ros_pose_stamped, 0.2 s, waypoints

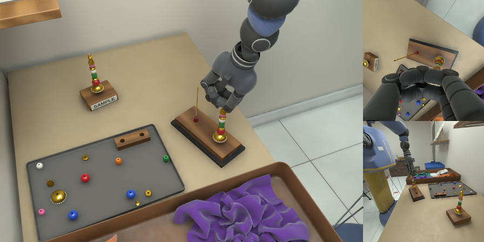R 630 -300 166, 21 -21 -95, -67 68 -30, 0, tips 0 4 161, 15 -24 121, -15 -24 121. Base. Camera 807 324 820, -9 -66 -75, -99 13 1
pose: {position: {x: 0.6299, y: -0.3004, z: 0.1658}, orientation: {x: -0.377, y: 0.914, z: -0.139, w: 0.060}}
gripper: {position: 0.0000}
thumb: {thumb_x: 0.0000, thumb_y: 0.0039, thumb_z: 0.1615}
index: {index_x: 0.0152, index_y: -0.0242, index_z: 0.1211}
middle: {middle_x: -0.0152, middle_y: -0.0240, middle_z: 0.1209}
base: {forward: 0.0000, left: 0.0000, turn_left: 0.000}

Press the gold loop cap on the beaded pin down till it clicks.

pose: {position: {x: 0.6292, y: -0.3001, z: 0.1564}, orientation: {x: -0.377, y: 0.914, z: -0.139, w: 0.061}}
thumb: {thumb_x: 0.0000, thumb_y: 0.0047, thumb_z: 0.1613}
index: {index_x: 0.0152, index_y: -0.0257, index_z: 0.1188}
middle: {middle_x: -0.0152, middle_y: -0.0251, middle_z: 0.1192}
base: {forward: -0.0001, left: -0.0001, turn_left: 0.000}
